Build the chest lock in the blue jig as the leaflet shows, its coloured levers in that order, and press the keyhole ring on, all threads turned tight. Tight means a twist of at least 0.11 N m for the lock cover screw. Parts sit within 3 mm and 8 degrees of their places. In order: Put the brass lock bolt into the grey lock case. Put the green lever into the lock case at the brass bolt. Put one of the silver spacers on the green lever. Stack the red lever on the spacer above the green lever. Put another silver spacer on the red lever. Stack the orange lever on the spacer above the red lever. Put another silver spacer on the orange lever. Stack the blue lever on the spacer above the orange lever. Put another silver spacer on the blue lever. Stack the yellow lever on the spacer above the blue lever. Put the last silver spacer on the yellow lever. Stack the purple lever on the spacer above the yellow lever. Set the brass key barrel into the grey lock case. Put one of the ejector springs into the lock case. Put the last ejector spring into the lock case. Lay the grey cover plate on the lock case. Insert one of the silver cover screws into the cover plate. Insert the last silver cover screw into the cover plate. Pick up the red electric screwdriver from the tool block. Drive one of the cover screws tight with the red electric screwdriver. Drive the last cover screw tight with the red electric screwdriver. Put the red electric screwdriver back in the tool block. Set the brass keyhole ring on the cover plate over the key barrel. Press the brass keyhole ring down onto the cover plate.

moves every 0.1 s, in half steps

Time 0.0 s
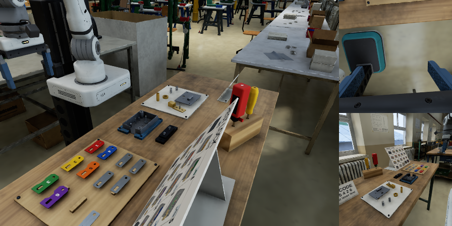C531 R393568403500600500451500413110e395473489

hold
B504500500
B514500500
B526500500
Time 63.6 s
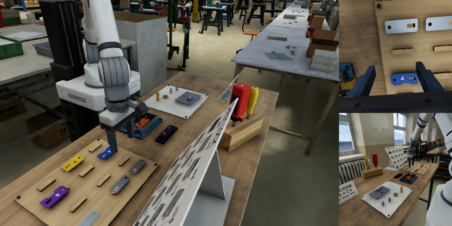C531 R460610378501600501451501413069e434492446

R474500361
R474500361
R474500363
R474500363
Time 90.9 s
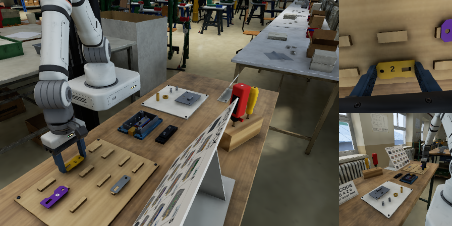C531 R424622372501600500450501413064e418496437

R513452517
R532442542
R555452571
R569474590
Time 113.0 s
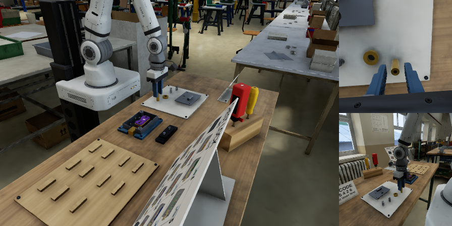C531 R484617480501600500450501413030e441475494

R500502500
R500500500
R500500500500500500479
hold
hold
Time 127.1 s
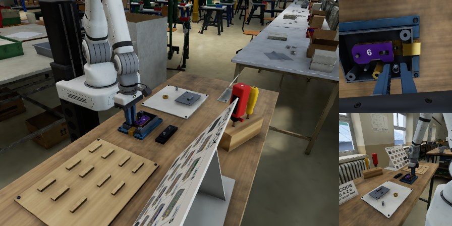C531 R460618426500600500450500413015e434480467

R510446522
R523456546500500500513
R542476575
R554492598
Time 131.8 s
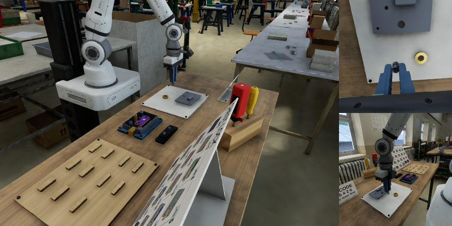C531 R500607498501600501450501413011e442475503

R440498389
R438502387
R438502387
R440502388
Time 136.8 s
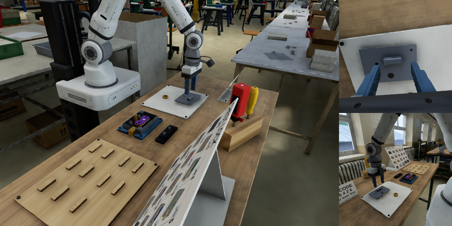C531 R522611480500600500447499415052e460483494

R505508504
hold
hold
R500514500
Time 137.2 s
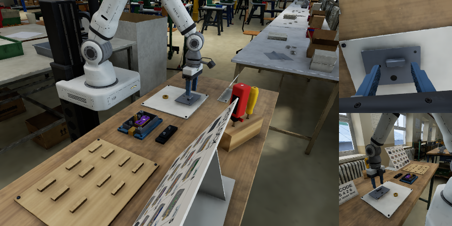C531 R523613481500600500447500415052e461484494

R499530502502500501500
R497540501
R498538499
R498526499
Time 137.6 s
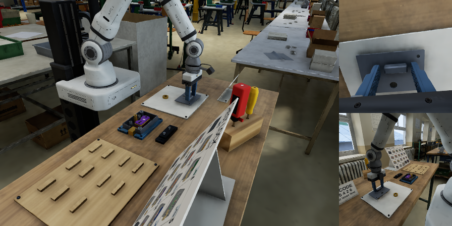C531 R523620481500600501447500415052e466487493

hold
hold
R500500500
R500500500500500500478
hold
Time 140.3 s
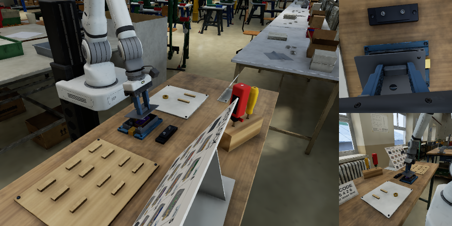C531 R472609427517598491450500413040e430475479

R486522485
hold
hold
R500498500
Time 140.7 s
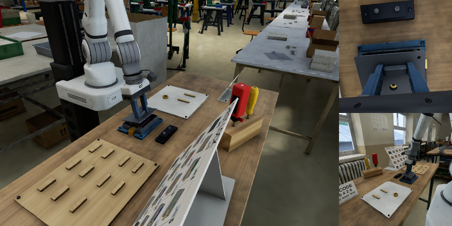C531 R471611426516598490450500413040e431476476

hold
R500500500
R500504500503500499500
R500506500
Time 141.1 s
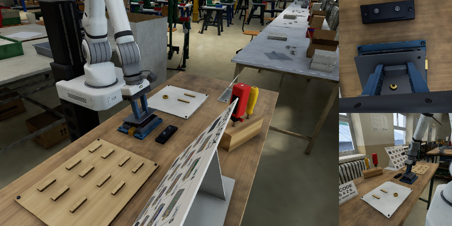C531 R471612426517598491450501413040e431476475

hold
R500500500
R502498501
R503500499
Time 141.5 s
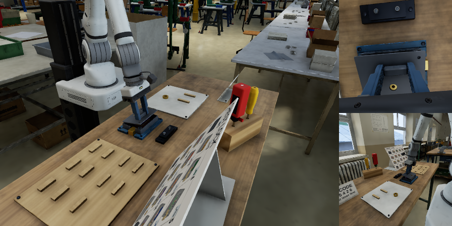C531 R471612426517598491450501413040e432477475

R503500499
R500502500503498503500
R500506500505498510500
R501510498508500515500
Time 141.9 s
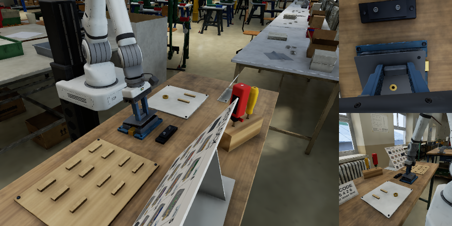C531 R472613425513599494451501413040e433478473

R501510498509502518500
R500508500509500518500
R500508500508500515500
R500510500507500511500
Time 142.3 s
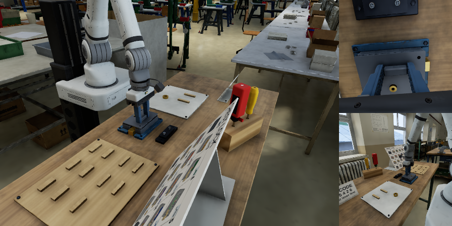C531 R472616425502600500450501413040e438480470

R500508500504500506500
R500504500
R500500500
R500502500500500500510
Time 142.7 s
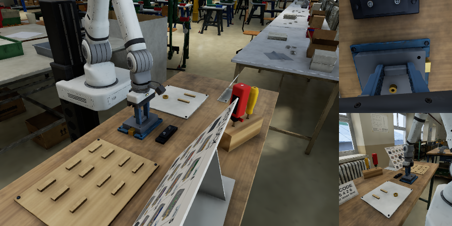C531 R472617425500600501451501413040e439481468

R500502500500500500505
hold
hold
hold
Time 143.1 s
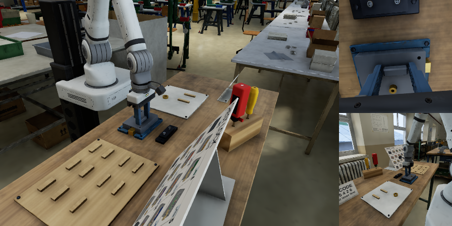C531 R472617425500600501451501413045e439481468

hold
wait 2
R500484500
R502470501
R518466497
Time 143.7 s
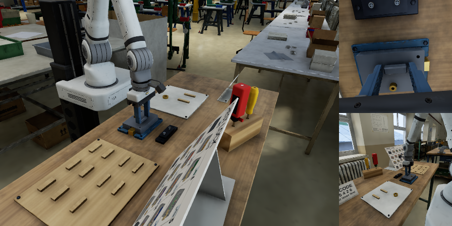C531 R472614425500600501451501413045e438480470

R539474492
R571486483
R592496478498500499478
R600502478
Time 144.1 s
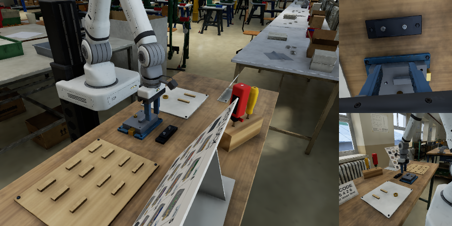C531 R484611422500600501451501413045e443482469

R593506480498500499500
R564516485
R534524492
R511520497
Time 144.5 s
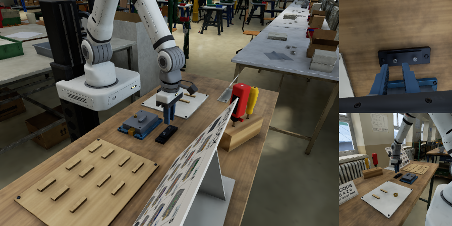C531 R498614419500600500451500413023e451487465

hold
hold
hold
hold
R500510500
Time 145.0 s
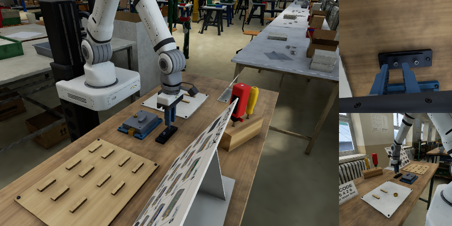C531 R498615419500600500451500413023e452488465

R500520500
R500528500
R500526500
R500518500
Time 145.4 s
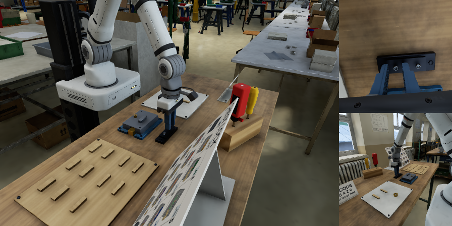C531 R498620419500600500451500413023e454490462

hold
R500502500
hold
R500500500502500501484
hold
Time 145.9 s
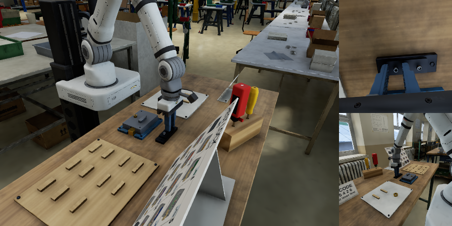C531 R498621419500600500451501413023e455491462

R500500500500500500500
hold
hold
hold
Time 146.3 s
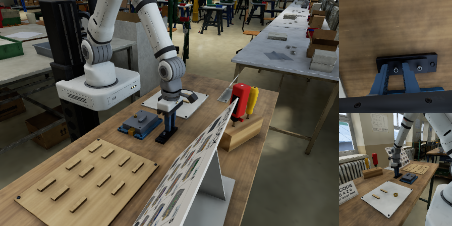C531 R498621419500600500451501413021e455491462

hold
hold
hold
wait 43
R500482500
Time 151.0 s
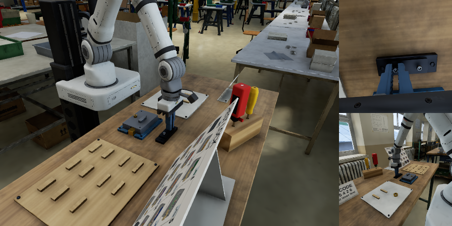C531 R498621419500600501451501413008e455491462

R497464501
R489448507
R477446518
R451462539
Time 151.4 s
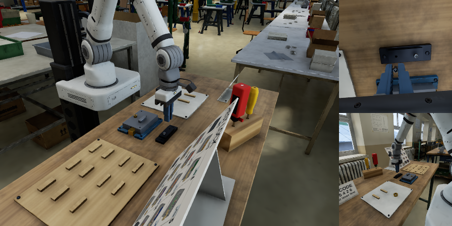C531 R495611421500600500451501413008e450486467

R428480558
R412494570
R411498572
R413502570
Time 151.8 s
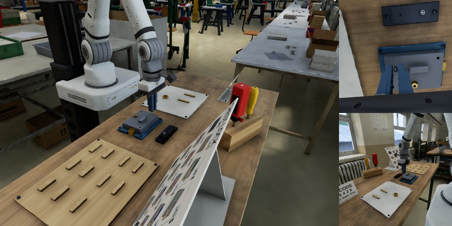C531 R479609435501600500451500413008e439478476

R420504564
R443514546
R467522525500500500500
R489518509
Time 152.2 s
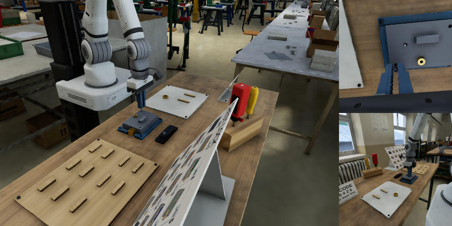C531 R469612443501600500451500413008e433475481

hold
hold
R500500500
hold
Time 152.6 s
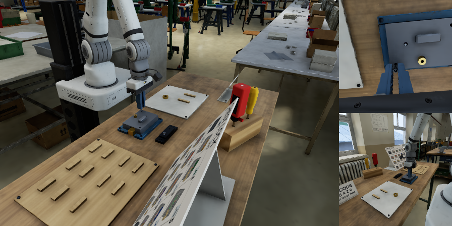C531 R468613444501600500451500413008e433475481

R500502500
R502506501504500499500
R503512499505500497500
R501512498505500497500
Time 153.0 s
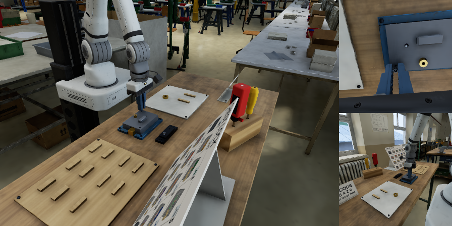C531 R469614443502600502451503413008e434476479

R500508500
R499506502
R500508500
hold
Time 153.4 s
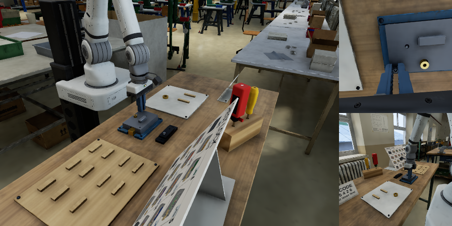C531 R469616444502600503451504413008e435477478

R500504500
hold
R500500500500500500506
R500500500
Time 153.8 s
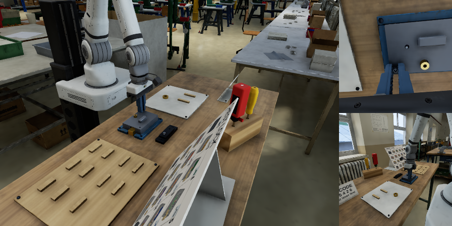C531 R469616443502600503451504413013e436477477

hold
hold
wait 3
R500484500
R501470496
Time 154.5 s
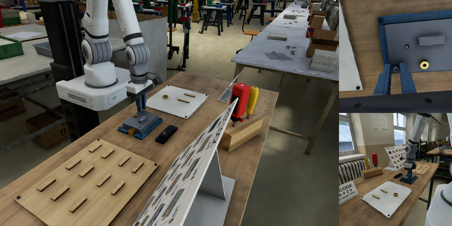C531 R469615443502600503451504413014e435477478

R512466483
R527474465500500500509
R548486438499500502500
R562496420497500501500
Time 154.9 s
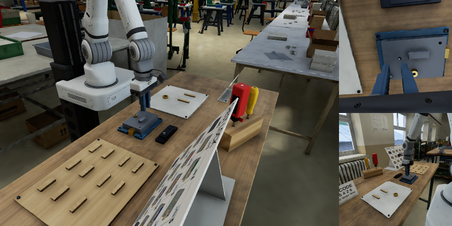C531 R475610435501600503451503413022e435477478

R571500408497500501500
R571500406497500501500
R568502409496500501500
R563506418496500501500
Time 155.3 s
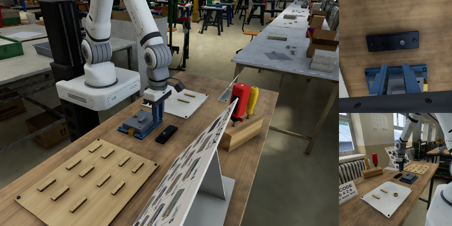C531 R489611416500600501451501413023e444484467

R544518443
R523528470
R507524492
hold
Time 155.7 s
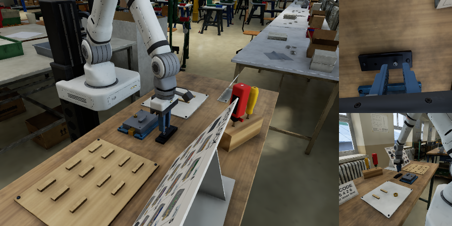C531 R493615410500600500451500413023e450489460

R500500500
hold
hold
R500510500
R500520500
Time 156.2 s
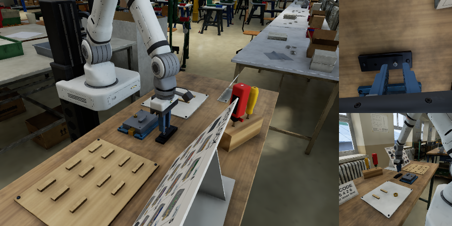C531 R493615410500600500451500413023e450489460

R500526500
R500524500
R499518502
R500510500
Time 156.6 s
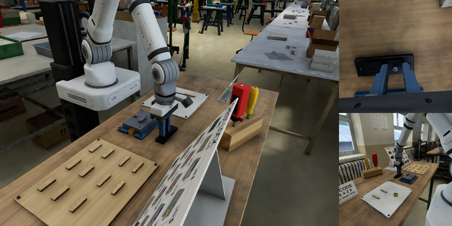C531 R493620410500600500451500413023e452492458

hold
hold
R500498500499500502483
hold
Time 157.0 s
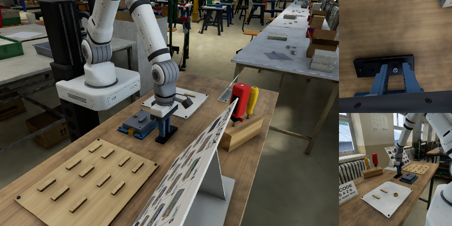C531 R493621410500600500451500413023e452492457

hold
hold
hold
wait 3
R500484500
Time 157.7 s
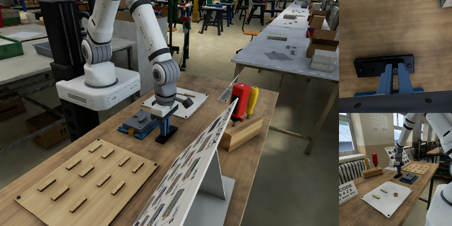C531 R493621410499600500451500413008e452492458

R497466501
R491450501
R477448505
R449460508501500498500
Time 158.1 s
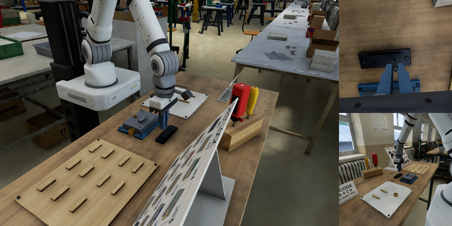C531 R491612410500600500451500413008e448488462

R420476513
R406492517
R413502515
R439514511
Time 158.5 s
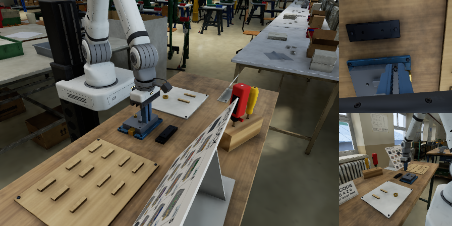C531 R475610414501600500451500413008e438482466

R465522505
R487518502
hold
hold
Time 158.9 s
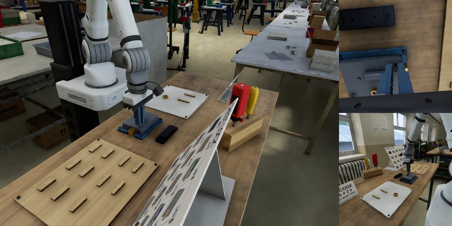C531 R470613414500600500451500413008e437482465

hold
hold
R500502500
R500506500499500502500
R500510500497500503500
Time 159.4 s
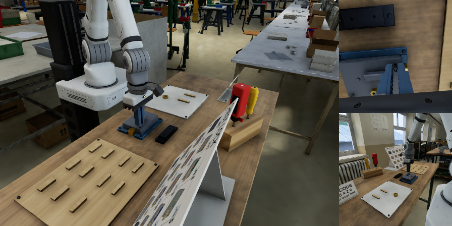C531 R470613414500600500451500413008e438482465

R500512500
R500510500
R500508500
R500506500
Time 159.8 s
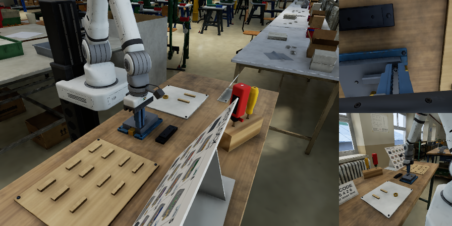C531 R470615414499600499451498413008e439483464

R499506502
R500504500
hold
R500500500500500500506
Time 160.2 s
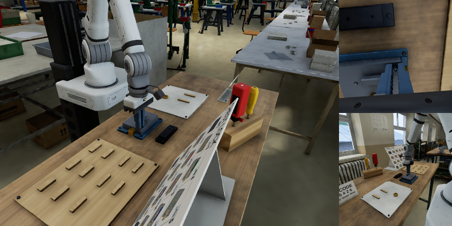C531 R470616414499600499451498413008e439483463

hold
R500500500
hold
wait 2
R500478500
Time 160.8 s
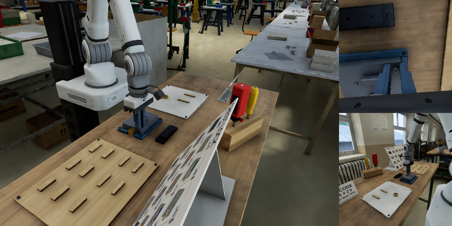C531 R470616414499600499451498413014e439483463

R506454502
R531426502
R558412504500502500500
R585408503500508500500
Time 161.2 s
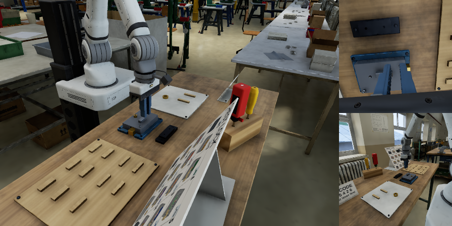C531 R478601415499600499450498413014e437480470

R597410505500514500540
R606410506500518500540
R608412506503522499540
R608414504503524499540
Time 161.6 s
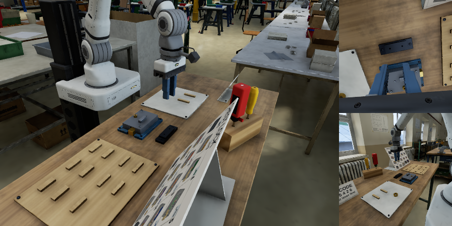C531 R499583415499600499439499421028e441479474

R609420500501524498540
R615428496501524498533
R621438492501524498500
R628450483501522498500
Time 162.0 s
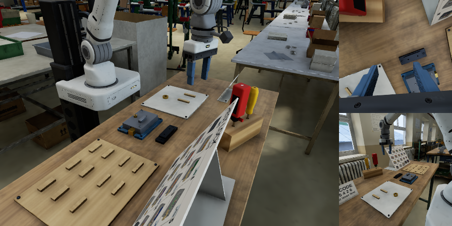C531 R523569414499600500427499432064e451484472

R630462478501518498500
R629474473501514498500
R621484471501510498500
R597494475
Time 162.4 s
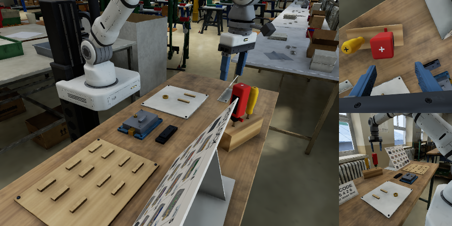C531 R547564408500600500421500439066e469499464

R567500482
R533502490
hold
hold
